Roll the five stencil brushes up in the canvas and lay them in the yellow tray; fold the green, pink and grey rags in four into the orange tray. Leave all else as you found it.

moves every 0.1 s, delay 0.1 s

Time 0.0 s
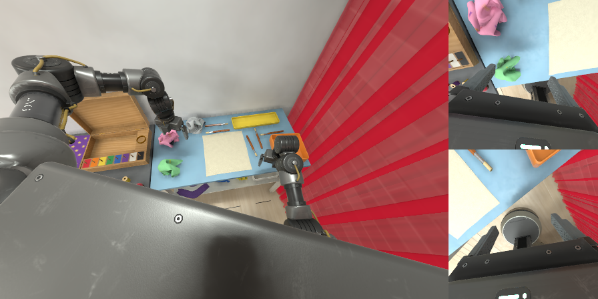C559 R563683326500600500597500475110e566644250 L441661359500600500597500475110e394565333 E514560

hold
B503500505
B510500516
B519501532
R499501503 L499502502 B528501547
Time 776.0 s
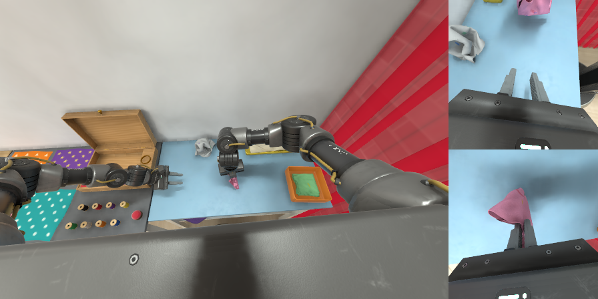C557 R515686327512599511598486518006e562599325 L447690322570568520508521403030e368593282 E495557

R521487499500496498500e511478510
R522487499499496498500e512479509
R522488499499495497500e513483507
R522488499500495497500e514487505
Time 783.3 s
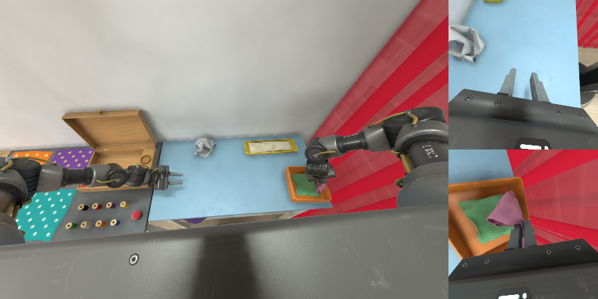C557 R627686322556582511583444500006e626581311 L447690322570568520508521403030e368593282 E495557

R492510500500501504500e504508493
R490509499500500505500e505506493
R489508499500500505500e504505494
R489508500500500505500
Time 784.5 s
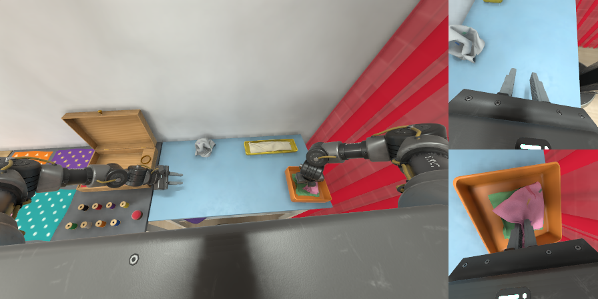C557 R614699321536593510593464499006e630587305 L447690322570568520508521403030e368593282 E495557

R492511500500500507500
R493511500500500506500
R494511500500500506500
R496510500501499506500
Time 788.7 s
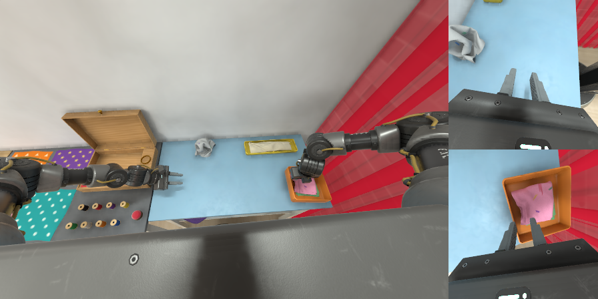C557 R598684321525596513597475499028e630580308 L447690322570568520508521403030e368593282 E495557

R488498501500496501500 L500500501
R480498502499493501500 L501500502500501501500
R471497502498490501500 L502501504500501502500
R465496503498487502500 L502501505500501503497
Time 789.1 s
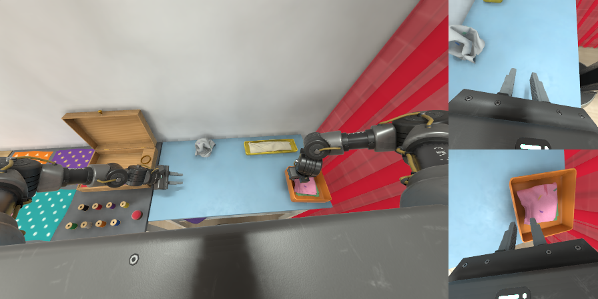C557 R593683322523596514597476505028e628580310 L448690323570569520508521403030e369593283 E495557

R461495504498486502500 L502501507500500504500
R460495503498486502500e472501520 L503500508501501504495
R460496503498486502500e471501519 L505501510501501505500
R462496502498486503500e475500515 L505502512500501507500
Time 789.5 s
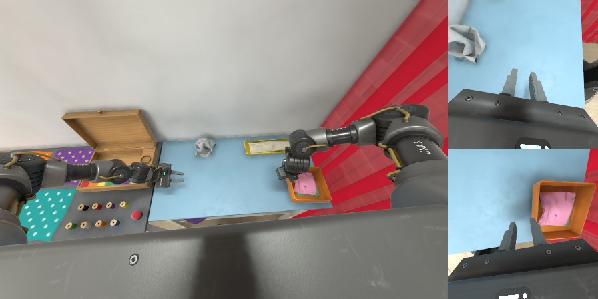C557 R578681323517597515595479525028e618581317 L449691325567572520505522403025e371592286 E495557

R465497502499486504500 L505502513500501508500
R469498501501486505500 L506501514501502508496
R472498500502486507500 L506501513501502508500
R474498499502486508500 L506501513501501508500e515493518
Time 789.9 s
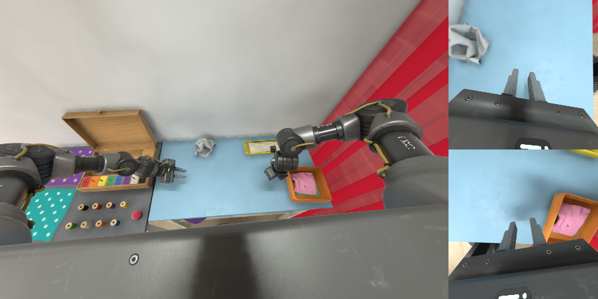C557 R563680324509598517588484544028e610582322 L451692330559578519501523403021e376591292 E495557

R475499499502486508500 L505502513501501508500
R475499499503486508500 L505501514501501508496
R475499500503486509500 L505502514501502508500
R475499500503486509500 L506502514501502507500
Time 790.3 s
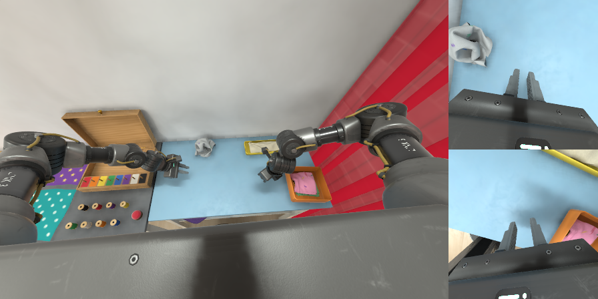C557 R552679323494598521579492561028e611584320 L453692336550584519497524403017e382588299 E495557

R475499499503487509500 L506503513501502507500
R475498497503487509500e508506493 L506503514502502508496
R478498497504488510500e511507489 L505504515503502508500
R480499497505490511500e516510485 L506505515503502507500
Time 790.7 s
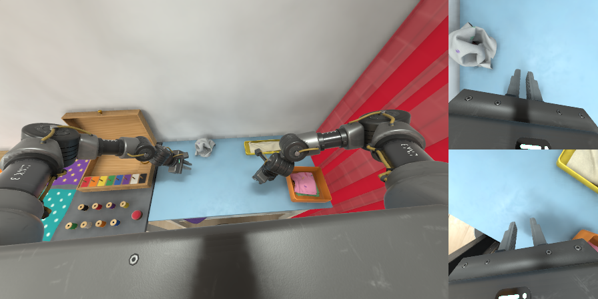C557 R541679323478595522566498575028e614587317 L456693342541589519491525404013e389587305 E495557

R482499496507492512500 L506506515503502507500
R483498495508493513500 L506506515503502507496
R485498494508494513500 L506506515504502507500
R486499494508494513500 L507507515504502506500
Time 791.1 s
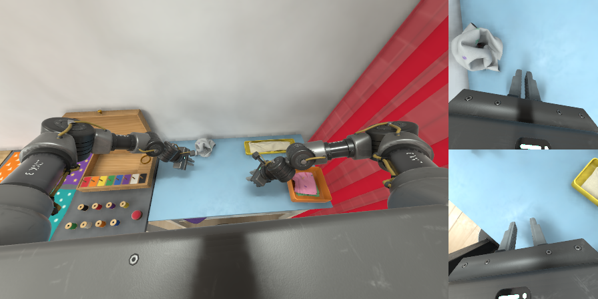C557 R533678321460588526555501583028e621592310 L458696349533592522485528405009e398588309 E495557

R485499495508494513500 L506507515504503506500
R485498496508494514500 L506507515504503506500
R485498495508495514500 L506507516505502506500
R487498494508496514500 L506508516505502506503e519510502
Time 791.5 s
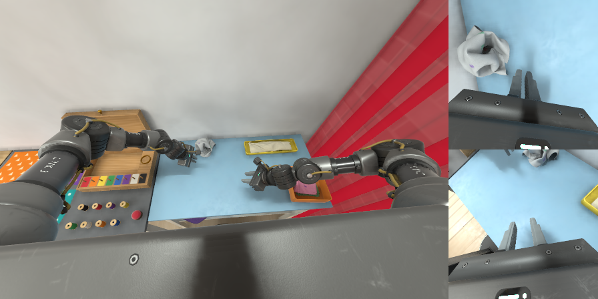C557 R526678319442575530547501588028e627599300 L461699355526593526479532408009e406589312 E495557

R489499494508497514500 L506507515504503506503e519509502
R489499494508497515500 L505506514504503506490e520507503
R490499494507498515500 L504505512503502506500
R491498495507499515500 L504504510503501505500
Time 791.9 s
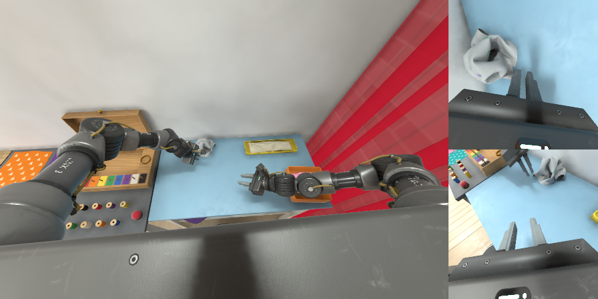C557 R521677317427558535542500591028e629607292 L463702362519593531472535411012e414593314 E495557

R492498494507499515500 L504504509503501503500
R492498494506499514500 L502503507502501502500
R493499495505499512500 L502502505501501502500
R495499497504499509500e494510495
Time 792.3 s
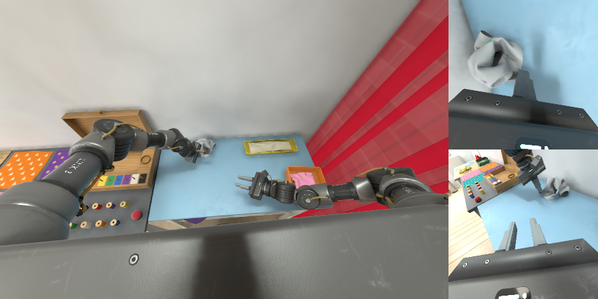C557 R518677315416538538541500591028e627613285 L465704366514593534469537412000e420595314 E495557

R497499498503500506500e495506498 L500501501
hold
R499500498
R499500499500500501500 L500500500501500501500
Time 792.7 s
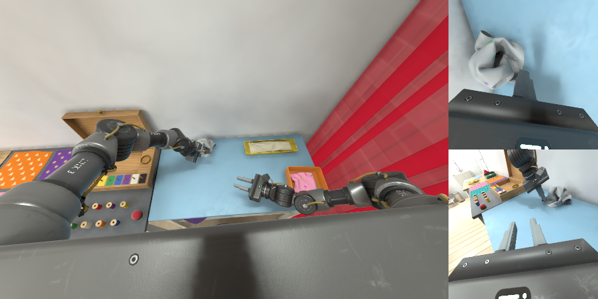C557 R516676314412528539540500592028e625616284 L465704366513593534468537413000e421595314 E495557

hold
R500500500 L501500500500500500500
hold
hold
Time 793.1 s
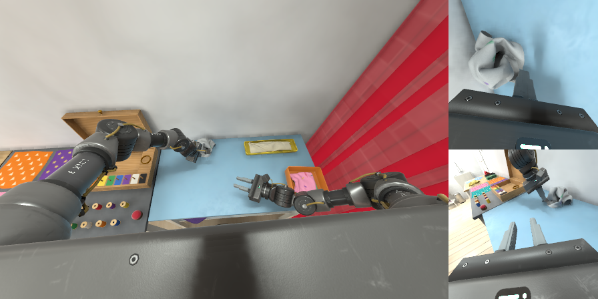C557 R516676314412528539540500592028e625617284 L465704367513593535468537413000e422595314 E495557

L500501500
L500502501
L502504504
L503507506
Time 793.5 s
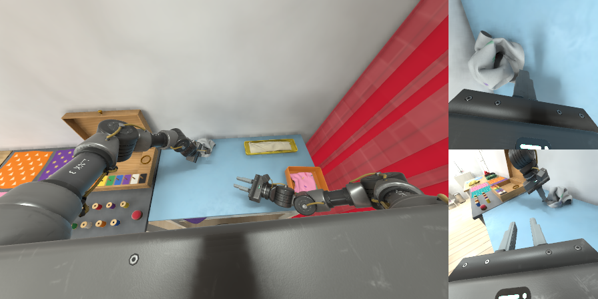C557 R516676314412528539540500592028e625617284 L465705367513593535468537413000e422595314 E495557

L503509508
L503509509
L503509508e513513495
L503510507e513515493
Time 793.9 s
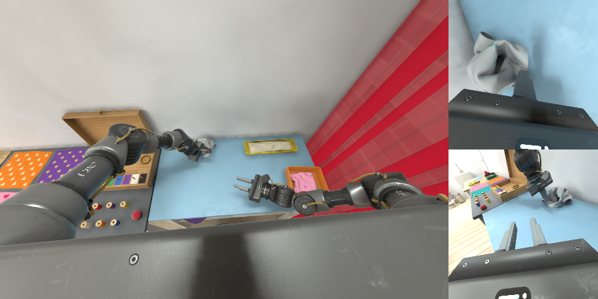C557 R516676313412528539540500592028e625617284 L466709370513593535468537413000e428599313 E495557

L502510507
L502509506
L501507504
L500504502
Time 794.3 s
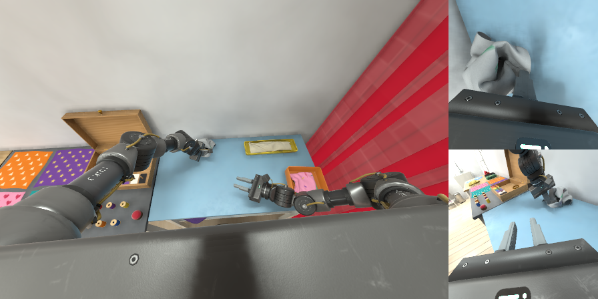C557 R516676314412528539540500592028e625617284 L467713373513593535468537413000e434604311 E495557

L500501501
hold
hold
L500501500
L500502500
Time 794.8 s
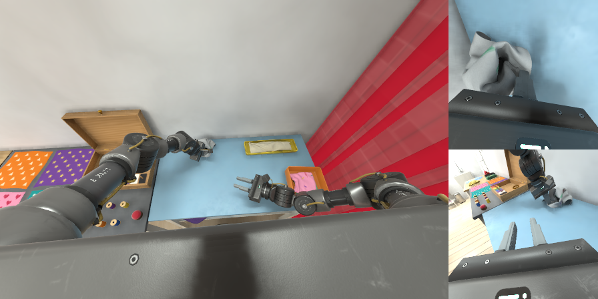C557 R516676314412528539540500592028e625617284 L467713374513593535468537413000e436605310 E495557

L500503500
hold
L500502500
hold
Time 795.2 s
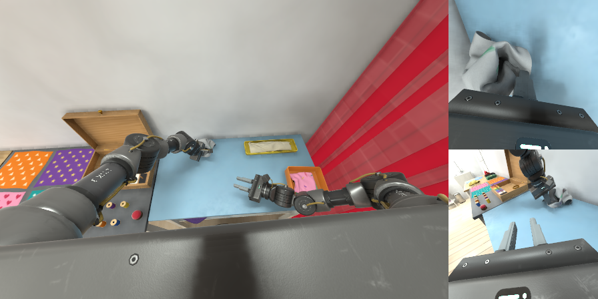C557 R516676314412528539540500592028e625617284 L467714374513593535468537413000e436606310 E495557

L500502499
L500501497
L500502495
L499502493
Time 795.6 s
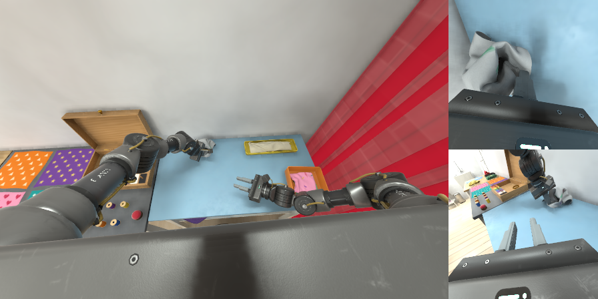C557 R516676314412528539540500592028e625617284 L467714373513593535468537413000e435606310 E495557

L499503491
L498503489
L498504487
L498505485
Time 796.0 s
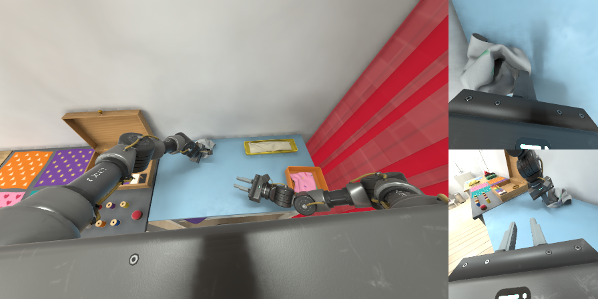C557 R516676314412528539540500592028e625617284 L467714371513593535468538413000e432605310 E495557

L498506484
L497506483
L497507482
L497508481
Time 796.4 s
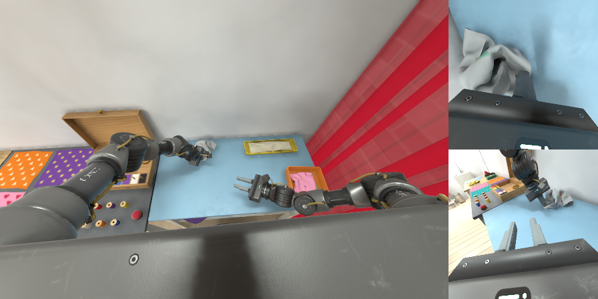C557 R516676314412528539540500592028e625617284 L466714366513592536468538413000e426604310 E495557

L497508481
L497509481
L497509481
L497509481
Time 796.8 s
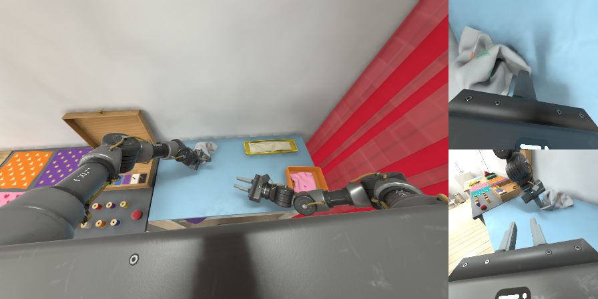C557 R516676314412528539540500592028e625617284 L466714360513592537468539413000e421604309 E495557

L496509481
L497510482
L497510484
L497509485
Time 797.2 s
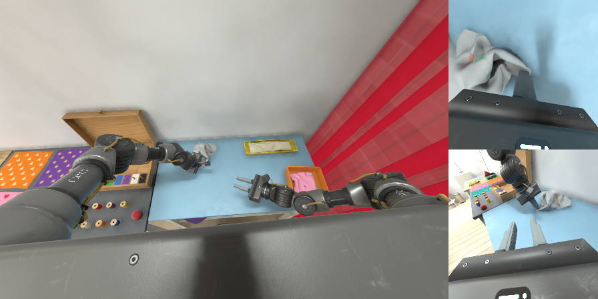C557 R516676314412528539540500592028e625617284 L465714355513592537469539414000e417604308 E495557

L497509487
L497509489
hold
hold
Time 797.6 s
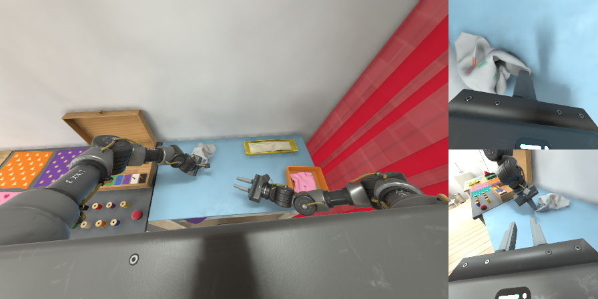C557 R516676314412528539540500592028e625617284 L465714352513592537468539414000e414604308 E495557

L498508494
hold
hold
hold
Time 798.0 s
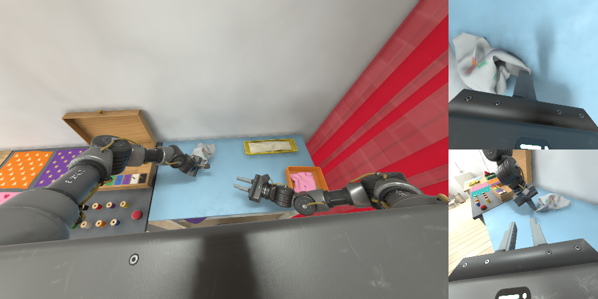C557 R516676314412528539540500592028e625617284 L465714351513592536468539413000e414604308 E495557

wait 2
L498506495
L498503495497501501500
L497499495497502501510
L498496497497504501506
L498494499497506502509
